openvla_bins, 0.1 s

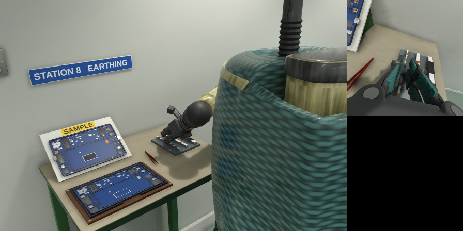R -21 81 1162, -45 38 81, 79 -25 56, 15. Camera 1337, -4 -94 -35

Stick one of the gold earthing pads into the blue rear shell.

128 128 128 128 128 128 15
